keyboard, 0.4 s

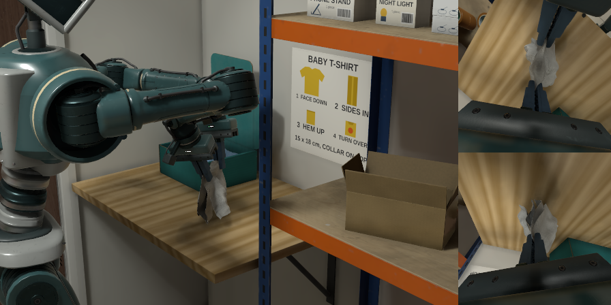R -66 617 1674, 32 90 31, -90 18 40, 3. L -32 614 1756, 10 97 -21, -90 18 40, 3. Base. Camera 754, 0 31 95, 100 1 0

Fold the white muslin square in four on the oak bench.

R> d9 r13 w1 k2 q5 l5 x3 L> d2 r12 w4 k2 q6 l5
